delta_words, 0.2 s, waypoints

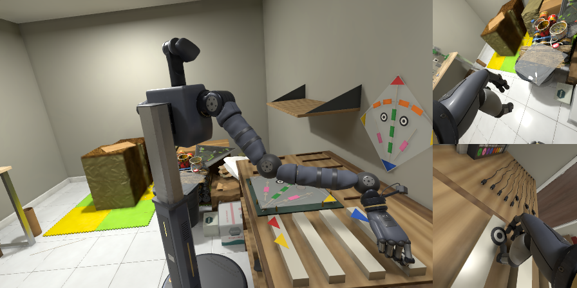R 460 552 519, 0 100 -5, 1 -5 -100, 17, tips 16 25 106, 17 68 108, 7 44 70, -10 41 62, -22 40 56. L -284 364 1611, 0 100 0, 76 0 -65, 33, tips 15 -23 125, 24 -71 126, 6 -71 125, -10 -40 66, -21 -39 59. Base. Camera 1427, -3 27 96, 99 11 0

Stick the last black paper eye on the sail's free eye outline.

R up 1 ccw 1 close 1t500501499i500500500m500500500r500500501l500500501 L right 0 tipaway 0 open 1t500500500i500500500m500500500r500500500l499500500 B500500500
